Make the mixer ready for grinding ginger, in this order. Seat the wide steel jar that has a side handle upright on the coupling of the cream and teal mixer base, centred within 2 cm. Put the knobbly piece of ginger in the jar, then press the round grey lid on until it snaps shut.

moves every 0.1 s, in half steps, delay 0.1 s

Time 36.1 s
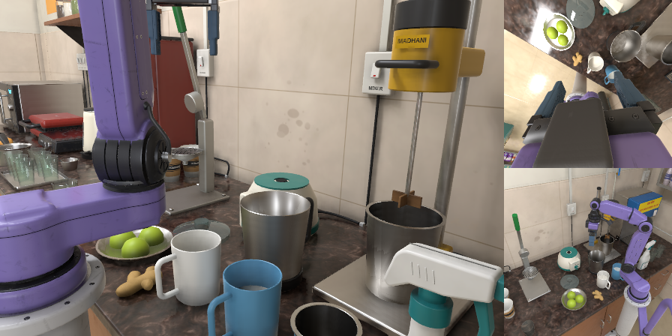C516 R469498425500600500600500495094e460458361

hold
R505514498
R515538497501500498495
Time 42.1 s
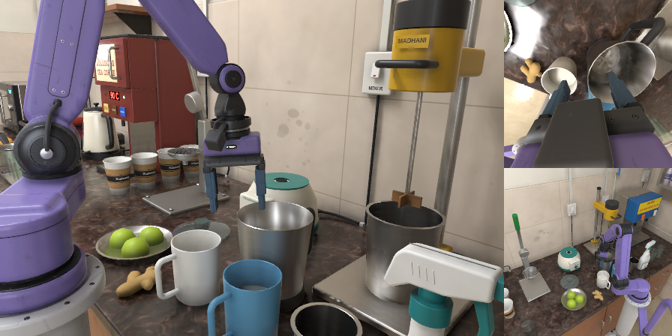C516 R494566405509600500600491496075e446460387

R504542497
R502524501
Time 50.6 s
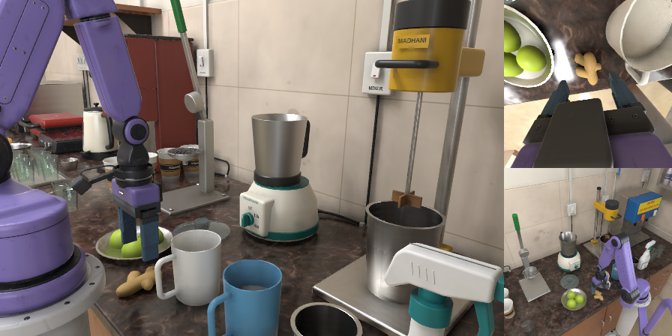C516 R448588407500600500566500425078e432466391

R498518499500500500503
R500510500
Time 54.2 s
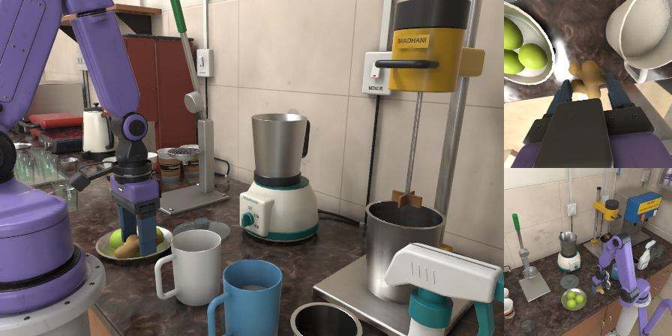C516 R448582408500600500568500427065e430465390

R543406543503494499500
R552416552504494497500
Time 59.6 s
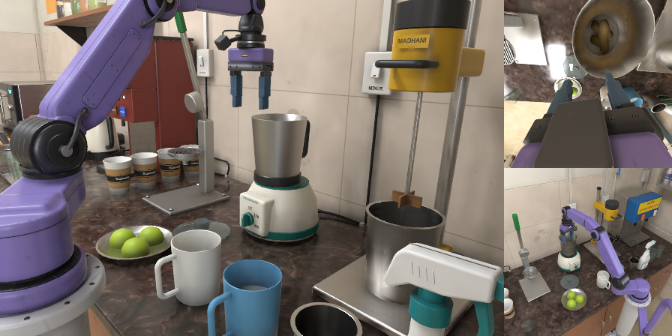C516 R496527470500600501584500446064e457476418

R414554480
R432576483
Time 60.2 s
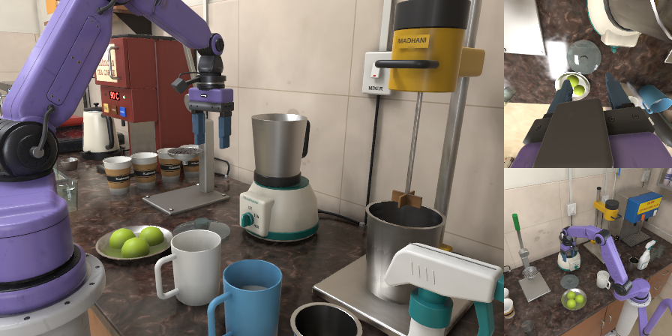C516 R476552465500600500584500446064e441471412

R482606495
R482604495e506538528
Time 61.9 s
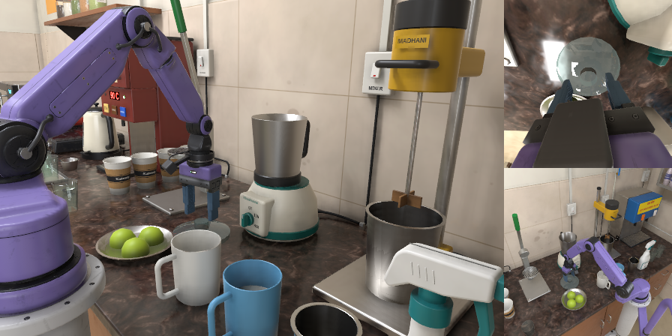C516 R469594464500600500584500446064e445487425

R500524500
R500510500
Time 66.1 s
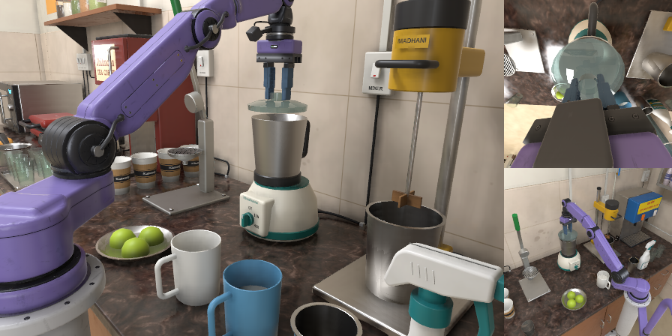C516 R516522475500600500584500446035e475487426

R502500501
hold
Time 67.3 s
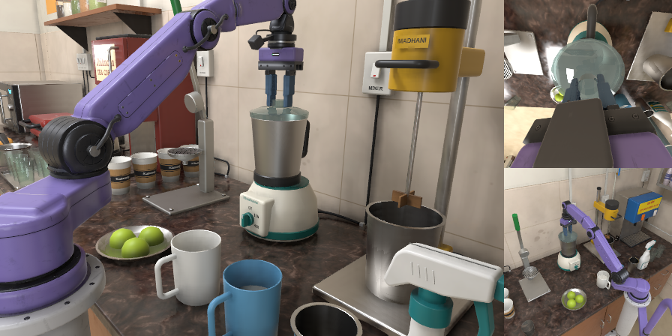C516 R516526475500600501584500446035e474487425

R500520500
R500524500
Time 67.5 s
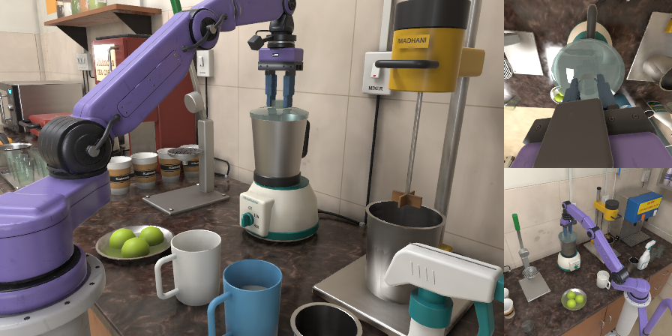C516 R516526475500600501584500446035e474487425

R498526499
R498528499
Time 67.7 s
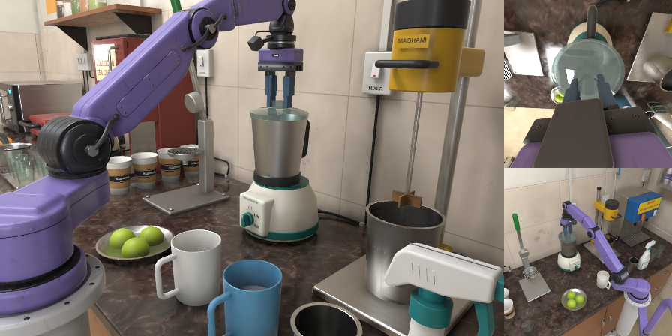C516 R516526475501600502584500446035e474487425

hold
hold
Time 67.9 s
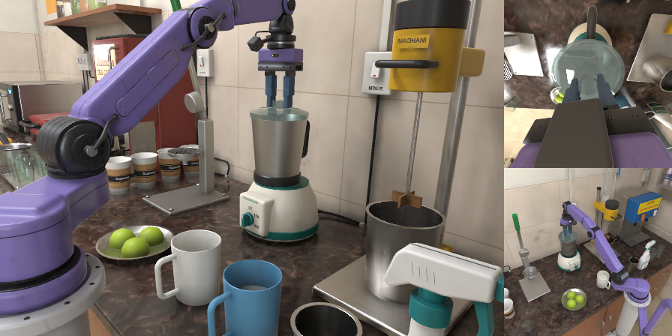C516 R516526475501600502584500446035e473487425

R498514499
R498504499496500503521
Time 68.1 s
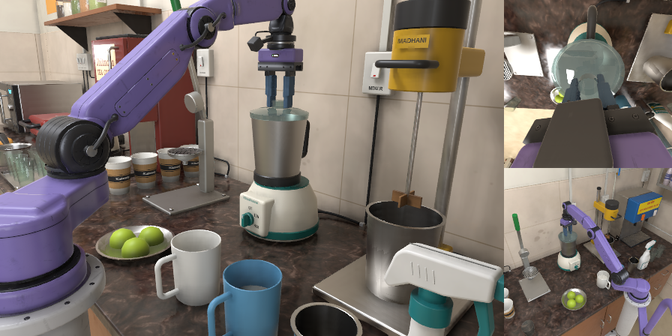C516 R516526475501600502584500446035e473487425

R498502499
hold
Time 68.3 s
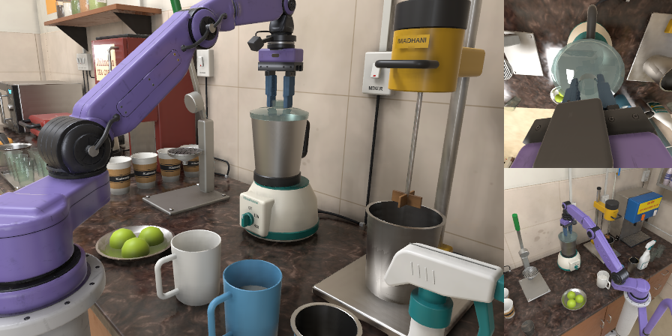C516 R516526475501600501584500446035e474487425

hold
hold
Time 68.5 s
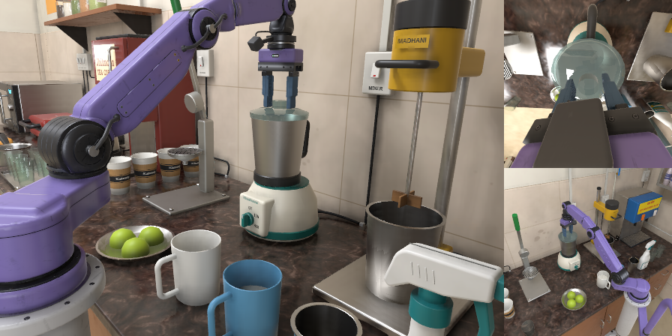C516 R516526475500600501584500446056e474487425

hold
R499496497500500500503
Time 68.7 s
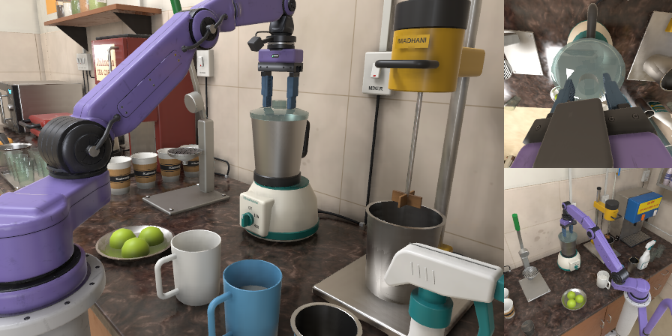C516 R516527475500600500584500446056e474487425

R496476491
R489454483500500500506
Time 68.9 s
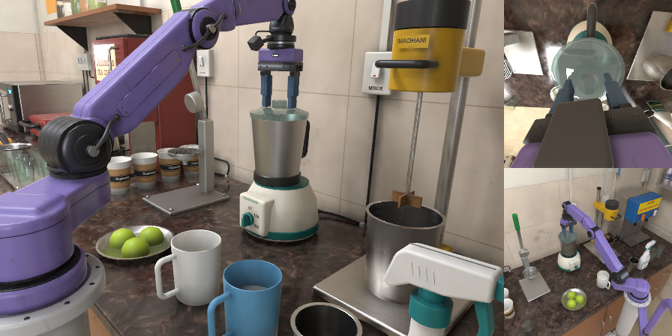C516 R516526475500600500584500446059e474487425

R477442466
R467438447500500500504
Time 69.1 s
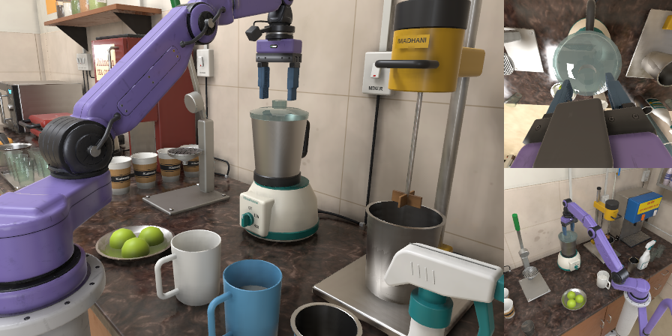C516 R514520473500600501584500446065e473485424

R460450438
R460466438e444456453
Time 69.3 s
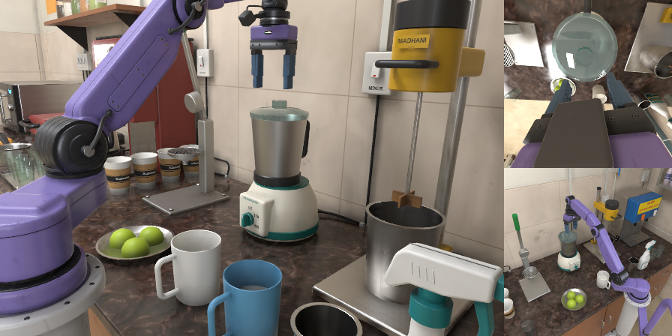C516 R510513466500600501584500446069e469479419

R469480452
R480488469
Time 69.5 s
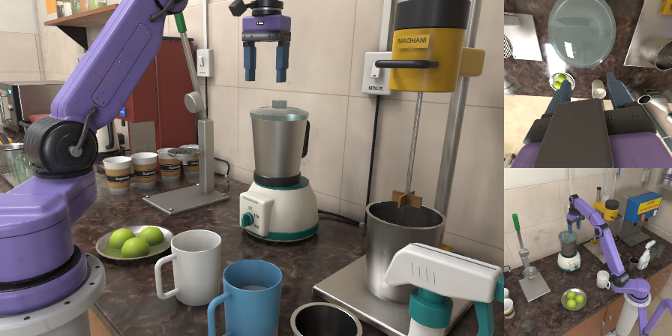C516 R506510460500600501584500446069e463474414

R490494484
R495498493
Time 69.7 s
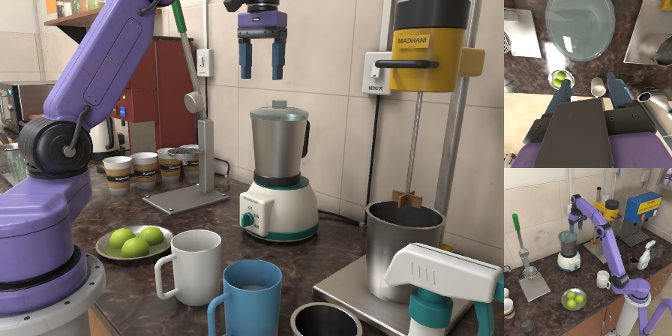C516 R504509457500600501584500446069e459472411

hold
hold
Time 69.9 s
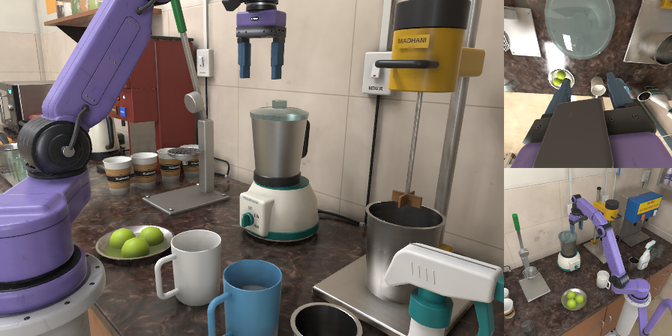C516 R504509456500600501584500446069e458471410

hold
hold
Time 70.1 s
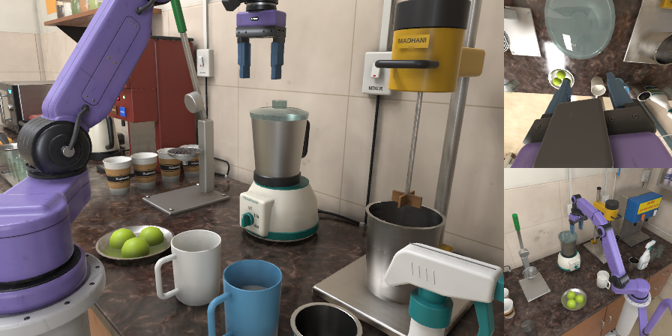C516 R504509456500600500584500446069e458471410

hold
hold
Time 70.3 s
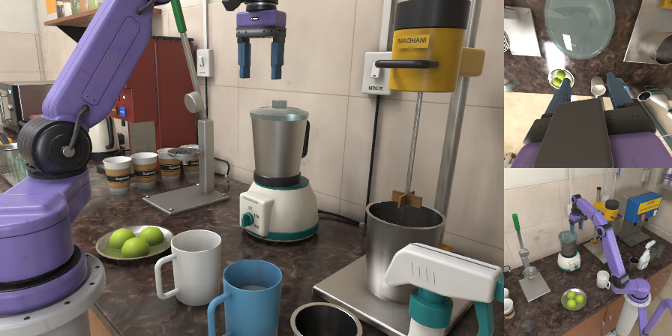C516 R504509456500600500584500446069e458471410

hold
hold
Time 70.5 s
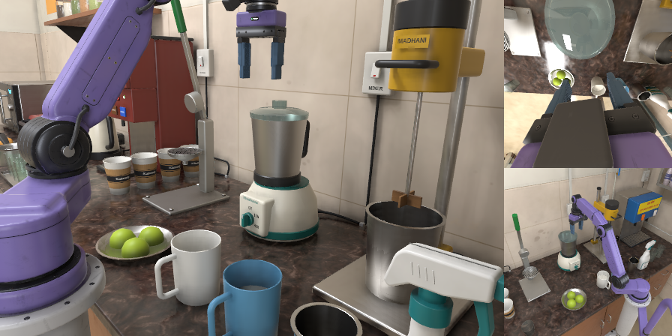C516 R504509456500600500584500446069e458471410

hold
hold
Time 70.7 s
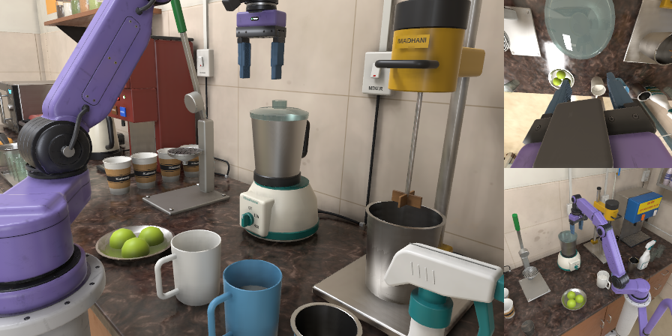C516 R504509456500600500584500446069e459471410

done
